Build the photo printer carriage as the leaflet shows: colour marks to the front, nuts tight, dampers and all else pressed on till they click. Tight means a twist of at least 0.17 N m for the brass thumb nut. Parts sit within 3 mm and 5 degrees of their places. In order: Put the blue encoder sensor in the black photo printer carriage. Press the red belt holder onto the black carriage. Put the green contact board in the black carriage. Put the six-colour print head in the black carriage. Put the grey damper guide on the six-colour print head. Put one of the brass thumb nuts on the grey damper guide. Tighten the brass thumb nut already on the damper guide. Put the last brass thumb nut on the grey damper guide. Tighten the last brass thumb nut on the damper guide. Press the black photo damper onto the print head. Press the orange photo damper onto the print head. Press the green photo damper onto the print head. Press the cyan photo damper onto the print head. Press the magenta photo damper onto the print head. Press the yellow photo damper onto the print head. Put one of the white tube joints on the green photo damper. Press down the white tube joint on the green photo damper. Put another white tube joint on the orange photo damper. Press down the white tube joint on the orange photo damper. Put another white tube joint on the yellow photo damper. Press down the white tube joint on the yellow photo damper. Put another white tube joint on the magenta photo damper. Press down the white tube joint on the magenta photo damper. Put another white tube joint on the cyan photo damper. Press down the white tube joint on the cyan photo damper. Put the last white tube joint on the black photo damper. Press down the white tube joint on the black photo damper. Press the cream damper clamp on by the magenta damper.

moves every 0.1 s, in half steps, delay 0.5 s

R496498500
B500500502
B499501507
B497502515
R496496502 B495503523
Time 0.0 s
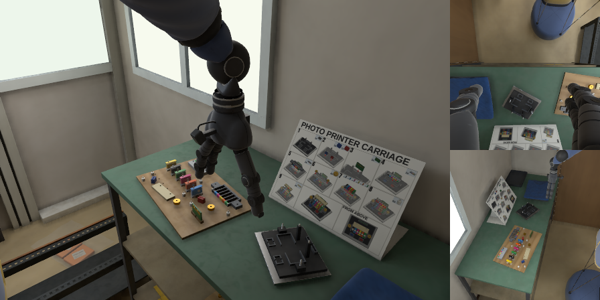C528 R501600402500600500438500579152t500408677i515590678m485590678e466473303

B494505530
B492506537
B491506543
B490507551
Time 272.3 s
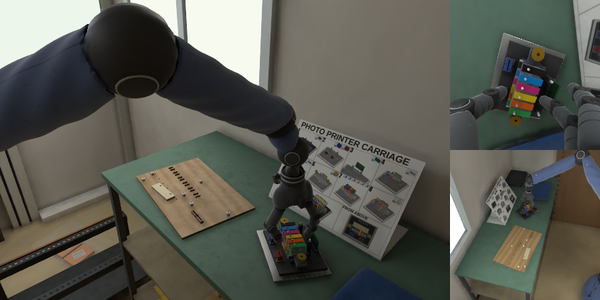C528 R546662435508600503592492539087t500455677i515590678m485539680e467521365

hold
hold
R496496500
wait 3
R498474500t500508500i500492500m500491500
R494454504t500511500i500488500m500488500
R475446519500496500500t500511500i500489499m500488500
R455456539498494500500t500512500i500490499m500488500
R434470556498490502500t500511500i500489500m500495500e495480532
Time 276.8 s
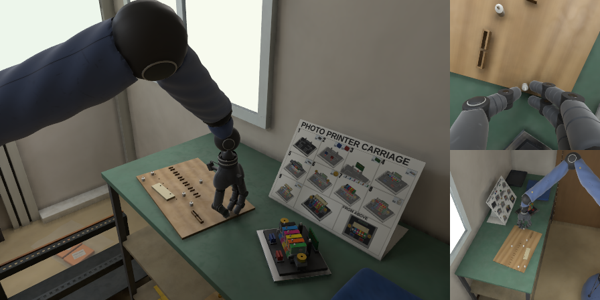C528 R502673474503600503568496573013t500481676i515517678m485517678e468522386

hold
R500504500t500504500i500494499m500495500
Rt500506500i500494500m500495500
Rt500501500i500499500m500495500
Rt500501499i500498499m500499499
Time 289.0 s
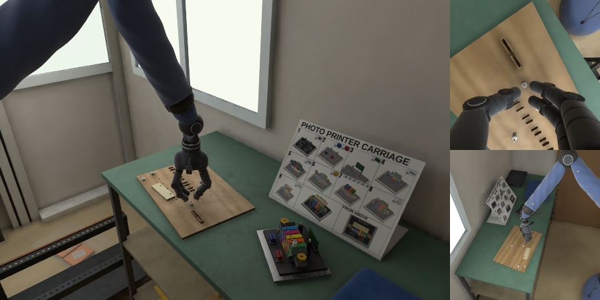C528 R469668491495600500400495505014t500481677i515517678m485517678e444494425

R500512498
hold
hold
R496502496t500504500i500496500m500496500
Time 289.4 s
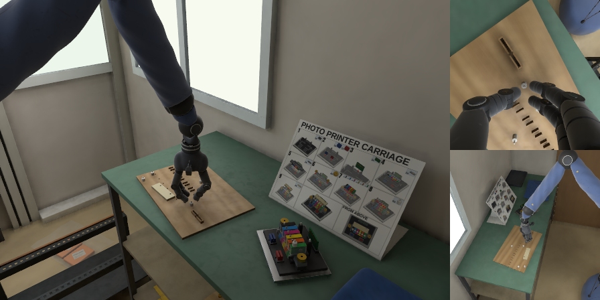C528 R469670491495600501400495505014t500481677i515517678m485517678e445496426

Ri500495500m500495500
R496504496t500505500i500495500m500495500
Rt500504500i500495500m500495500
Rt500499500i500500499m500495500
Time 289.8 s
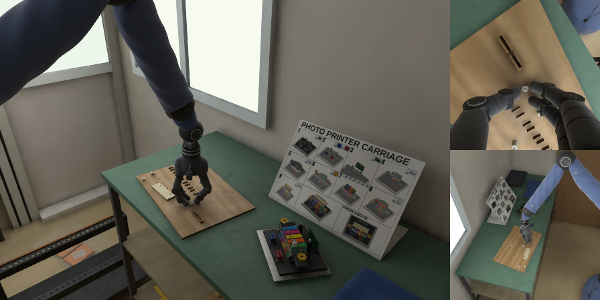C528 R469673491496600501400496505013t500482676i515517678m485517678e446498427

Rt500501500i500498499m500498500
Rt500503499i500496499m500499499
Rt500505498i500495498m500498498
R496500498
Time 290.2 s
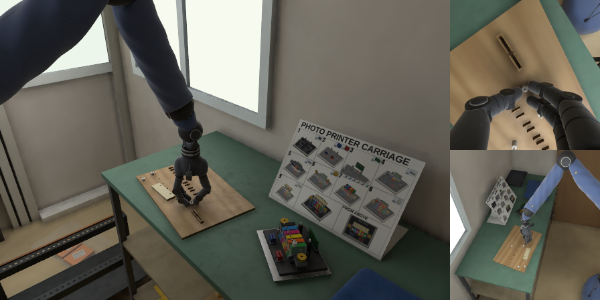C528 R469673491496600501400496505007t500484676i515514678m485513678e446498427

R496480496i500496499
R502458494t500504499i500496499
R516438484500500500500
R533430471i500494498
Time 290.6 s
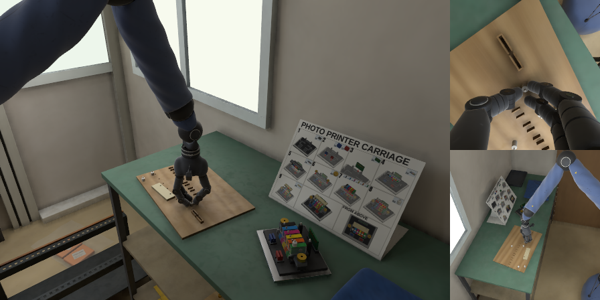C528 R469673491496600501400496505004t500485676i515513678m485509678e446498427

R553434454500498500500
R572442440
R584450434500498500500e493484472
R588458431500498500500e499492478
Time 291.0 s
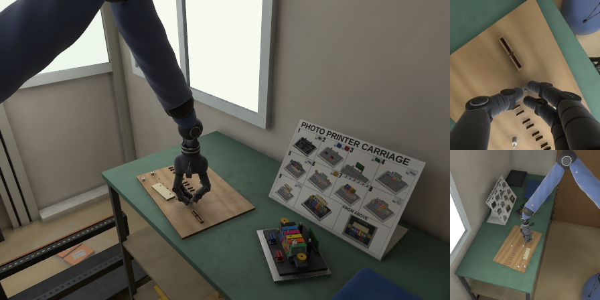C528 R470670491496600501400496505002t500486676i515513679m485508676e444495425

R590466427
R590470427500498500500
R590476425
R592480425498498498500
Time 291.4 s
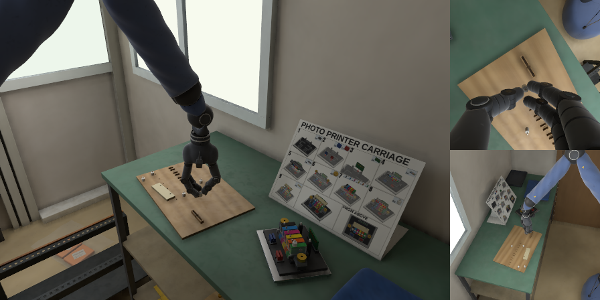C528 R481656482496600501400496504002t500486676i515513679m485508676e440486416

R592484425498496498500
R590488427
R588492427
R588496429500498498500
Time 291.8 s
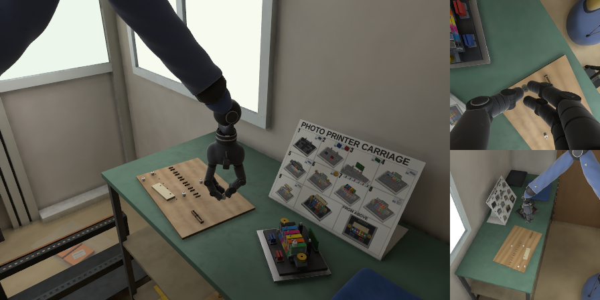C528 R500649466495600501400495503002t500486676i515513679m485508676e440484409

R580502436
R570508442
R557514454
R543520463
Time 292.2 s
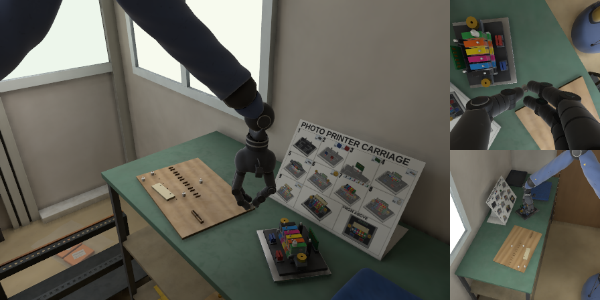C528 R521646450495600501400495501002t500486676i515513679m485508676e443487404

R525528479
R506530492498498498500
R498518500
R498502500500500498500
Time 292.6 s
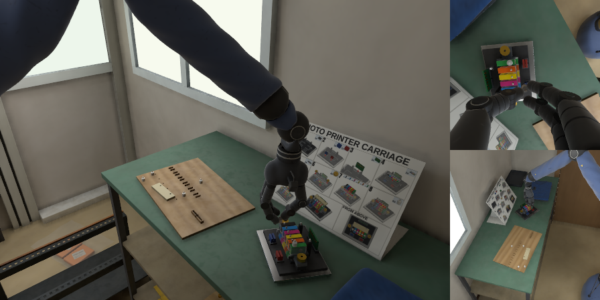C528 R539647435495600501400495500002t500486676i515513679m485508676e450493400

hold
R496496500
hold
hold
